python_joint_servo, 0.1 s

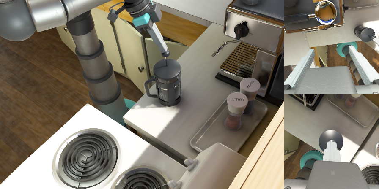R joints 99 28 -99 114 -101 71 -122, 407 12 236, 29 17 -94, 51 -86 0, 0. L joints 134 35 -125 70 125 -97 26, 460 232 431, 0 0 -100, 0 -100 0, 80. Torso joints 403. Camera 848 -451 815, -50 39 -77, 73 67 -13
right.servo_j([1.735, 0.488, -1.736, 1.986, -1.769, 1.236, -2.122])
right.gripper.move(0.000)
left.servo_j([2.343, 0.609, -2.176, 1.218, 2.176, -1.695, 0.455])
left.gripper.move(0.080)
torso.move(0.403)

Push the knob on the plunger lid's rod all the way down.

right.servo_j([1.715, 0.486, -1.751, 1.986, -1.797, 1.223, -2.114])
